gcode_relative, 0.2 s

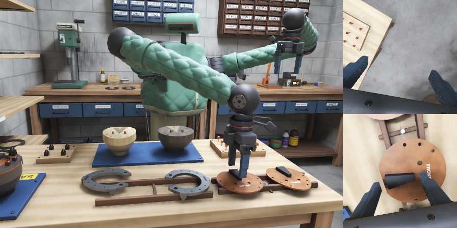R 956 -281 871, 0 0 -100, 96 -28 0, 70. L 734 148 1141, 0 0 -100, 0 100 0, 110. Base. Camera 1479 -758 1198, -87 42 -24, 43 90 2

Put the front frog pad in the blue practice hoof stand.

T1 G91 G1 X-0.2 Y-0.6 Z-11.3
T2 G91 G1 X0.1 Y-0.8 Z0.0
